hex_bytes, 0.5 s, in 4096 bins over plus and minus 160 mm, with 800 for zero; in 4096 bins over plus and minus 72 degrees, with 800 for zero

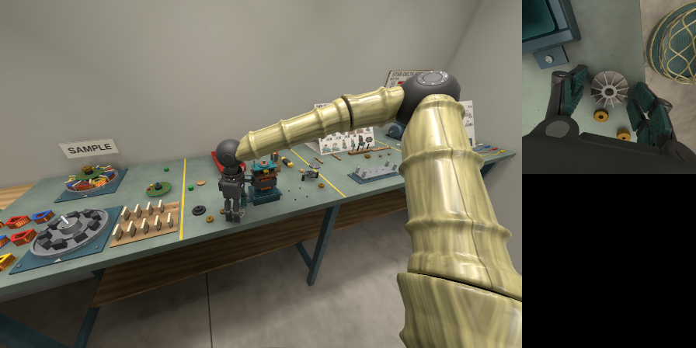R -90 460 465, 0 100 0, -19 0 -98, 72. Base. Head -15 33. Camera 479, 0 54 84, 100 0 0

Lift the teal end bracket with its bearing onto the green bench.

8057F86937FF7FF7CF5B2800800800800800
